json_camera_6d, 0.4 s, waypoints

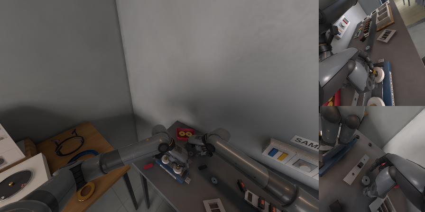R 199 274 655, 1 84 55, -72 -38 59, 33, tips 16 13 123, 27 80 125, 6 43 75, -13 40 67. L 100 312 552, 0 84 54, -97 -13 20, 4, tips 17 -31 108, 25 -58 109, 6 -44 65, -13 -42 58. Base. Camera 621, 0 -84 -54
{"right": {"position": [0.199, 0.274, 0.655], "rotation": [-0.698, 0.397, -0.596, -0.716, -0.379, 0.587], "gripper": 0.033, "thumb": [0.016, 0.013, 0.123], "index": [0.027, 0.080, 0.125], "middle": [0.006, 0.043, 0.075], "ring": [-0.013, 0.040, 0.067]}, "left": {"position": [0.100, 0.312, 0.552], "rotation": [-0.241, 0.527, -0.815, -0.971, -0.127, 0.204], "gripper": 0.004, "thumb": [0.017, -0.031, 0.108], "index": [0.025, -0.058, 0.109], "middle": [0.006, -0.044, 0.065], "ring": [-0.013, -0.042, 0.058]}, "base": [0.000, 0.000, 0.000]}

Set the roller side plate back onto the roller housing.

{"right": {"position": [0.199, 0.274, 0.655], "rotation": [-0.698, 0.397, -0.596, -0.716, -0.379, 0.587], "gripper": 0.033, "thumb": [0.016, 0.013, 0.123], "index": [0.026, 0.081, 0.125], "middle": [0.006, 0.044, 0.075], "ring": [-0.013, 0.040, 0.067]}, "left": {"position": [0.100, 0.321, 0.557], "rotation": [-0.241, 0.527, -0.815, -0.971, -0.128, 0.204], "gripper": 0.000, "thumb": [0.018, -0.034, 0.107], "index": [0.025, -0.055, 0.107], "middle": [0.006, -0.044, 0.065], "ring": [-0.013, -0.042, 0.058]}, "base": [0.000, 0.000, 0.000]}
